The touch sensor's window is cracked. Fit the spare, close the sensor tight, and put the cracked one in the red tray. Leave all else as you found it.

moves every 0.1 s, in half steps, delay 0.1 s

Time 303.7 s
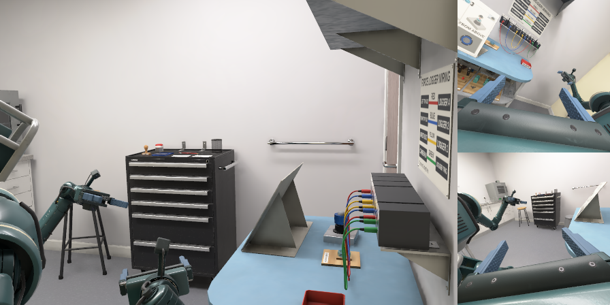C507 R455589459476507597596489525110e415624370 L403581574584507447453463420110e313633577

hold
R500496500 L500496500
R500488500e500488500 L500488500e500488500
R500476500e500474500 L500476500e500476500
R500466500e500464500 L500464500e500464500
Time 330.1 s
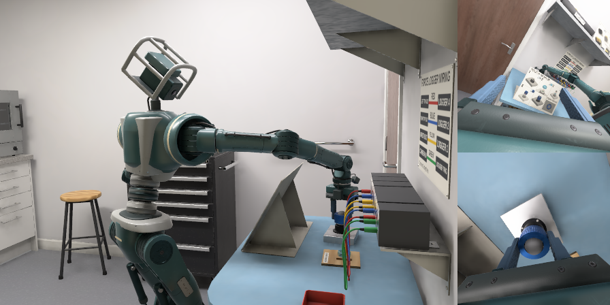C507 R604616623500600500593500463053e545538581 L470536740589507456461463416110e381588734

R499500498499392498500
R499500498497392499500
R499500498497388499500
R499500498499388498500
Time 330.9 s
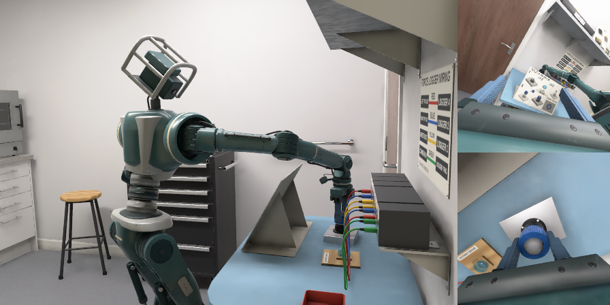C507 R604616623500600500534500594053e545539581 L470536740589507456461463416110e380588733

R500500500500434500500
R500500500500474500500
hold
hold
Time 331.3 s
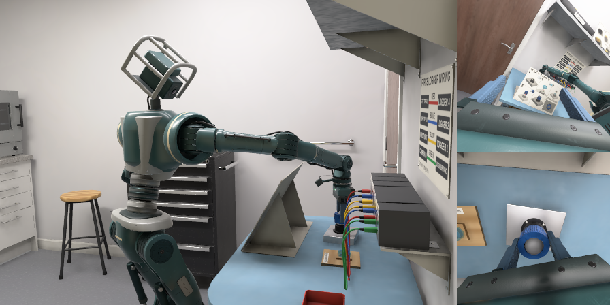C507 R604616623500600500506500600053e545540581 L470536740589507456461463416110e380588734

R500500500500500500511
hold
hold
hold
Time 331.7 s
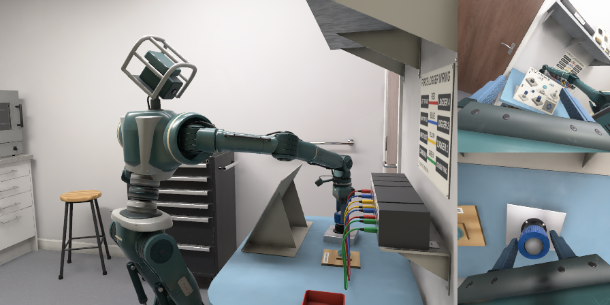C507 R604616623500600500505500600064e545540581 L470536740589507456461463416110e380588734

R500500500500508500500
R500500500500546500500
R500500500500584500500e500490500
R502500499500606500500
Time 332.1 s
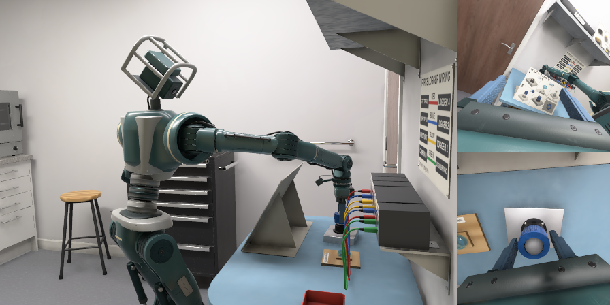C507 R604616623500600500545500589064e545539581 L470536740589507456461463416110e380588734

R503498501500610500500
R500500500500610500500
R500500500500610500500
R500500500500610500500
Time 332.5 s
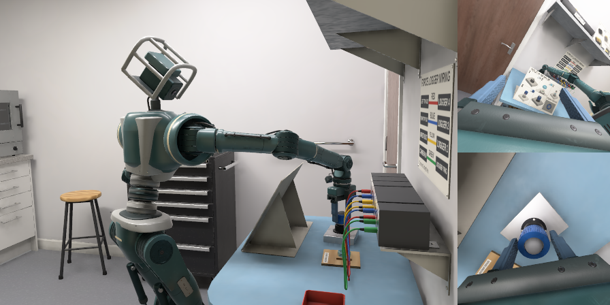C507 R604616623500600500596500529064e545538581 L470536740589507456461463416110e380588734

R500500500500610500500
R500500500500610500500
R500500500500610500500
R500500500499610498500e500492500
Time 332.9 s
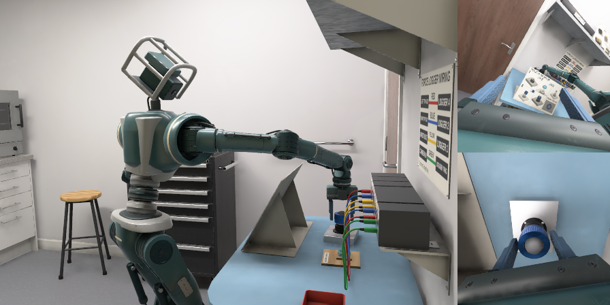C507 R604616623500600500587500451064e545538581 L470536740589507456461463416110e381588734

R500500500499610498500
R500498500502610499500
R500500500502610499500
R499500498500610500500
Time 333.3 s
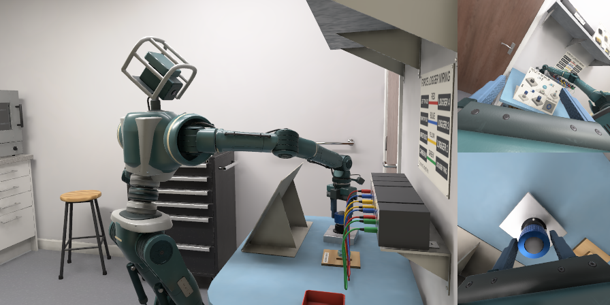C507 R604616623501600500535500406064e546537581 L470536740589507456461463416110e381588734

R500500500500610500500
R500500500500608500500e500490504
R500500500500608500500
R500500500501610502500
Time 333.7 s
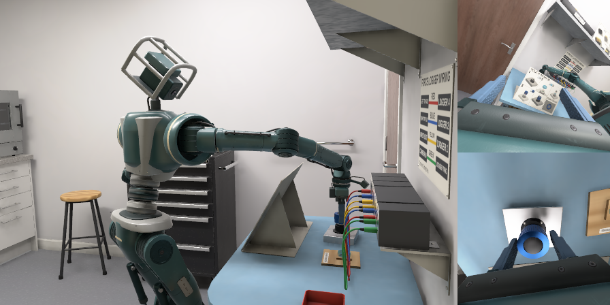C507 R604616623500600500448500414064e546536582 L470536740589507456461463416110e381588734

R500500500501610502500
R500500500500608500500
R500500500500610500500
R500500500500612500500
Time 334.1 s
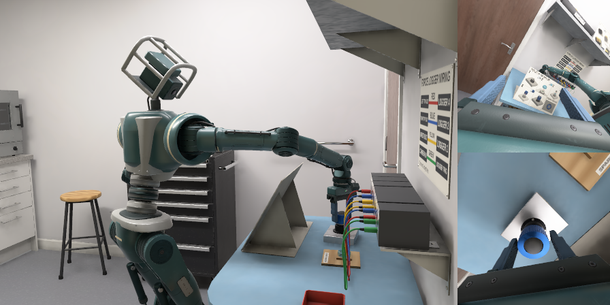C507 R604616622500600500405499468064e546536582 L470536740589507456461463416110e380588734

R500500500500602500500
R500500500500566500500
hold
hold
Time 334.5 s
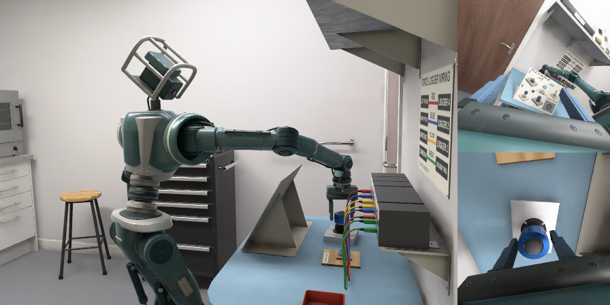C507 R604616622500600500401500517064e546535583 L470536740589507456461463416110e380588734

R500500500500500500460
R500500500500500500460
R500500500500500500460
R500500500500500500460
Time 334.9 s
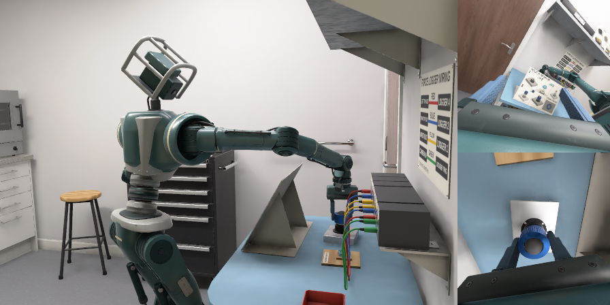C507 R604616622500600500402500517054e546535583 L470536740589507456461463416110e380588734

R500500500500492500490
R500500500500454500490e501496502
R500500500500414500490
R500500500500394500500
